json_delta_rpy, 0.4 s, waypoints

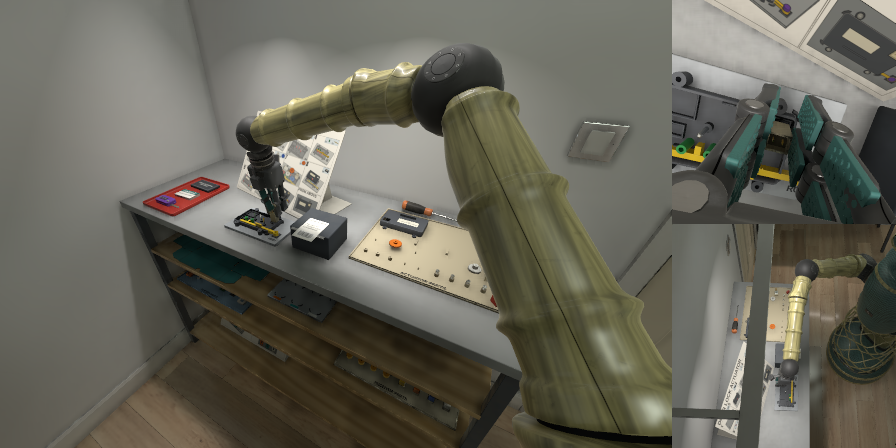R 892 34 65, 13 -12 -98, -63 -77 2, 19. Base. Camera 138 -16 490, 82 -15 -55, -17 -98 0

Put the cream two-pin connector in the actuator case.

{"arm": {"position": {"x": 0.2, "y": -0.5, "z": -8.4}, "rotation": {"roll": 0.0, "pitch": 0.1, "yaw": 0.0}, "grip": 0.00}, "base": {"forward": -0.1, "left": 0.0, "turn_left": 0.0}}
